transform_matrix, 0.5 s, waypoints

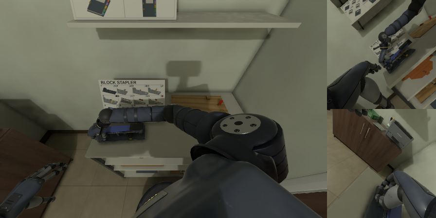R 569 44 858, 0 0 -100, 58 81 0, 6, tips 16 32 124, 16 61 125, 7 45 62, -10 43 56, -22 42 50. L 424 225 957, 27 -32 -91, -58 69 -42, 96, tips 15 12 123, 21 -106 124, 4 -106 125, -13 -107 122, -28 -104 102. Base. Head -41 49. Camera 109 -50 1468, 49 -42 -76, -65 -76 0
right matrix: -0.812 0.583 0.000 0.569 0.583 0.812 0.004 0.044 0.002 0.003 -1.000 0.858; gripper: 0.006; thumb: 0.016 0.032 0.124; index: 0.016 0.061 0.125; middle: 0.007 0.045 0.062; ring: -0.010 0.043 0.056; little: -0.022 0.042 0.050
left matrix: -0.767 -0.580 0.275 0.424 -0.642 0.695 -0.324 0.225 -0.003 -0.425 -0.905 0.957; gripper: 0.096; thumb: 0.015 0.012 0.123; index: 0.021 -0.106 0.124; middle: 0.004 -0.106 0.125; ring: -0.013 -0.107 0.122; little: -0.028 -0.104 0.102
base: 0.000 0.000 0.000
head: -0.707 0.862

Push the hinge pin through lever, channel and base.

right matrix: -0.812 0.584 0.000 0.579 0.584 0.812 0.003 0.036 0.002 0.003 -1.000 0.858; gripper: 0.000; thumb: 0.018 0.058 0.114; index: 0.020 0.036 0.114; middle: 0.006 0.045 0.062; ring: -0.010 0.042 0.056; little: -0.021 0.042 0.050
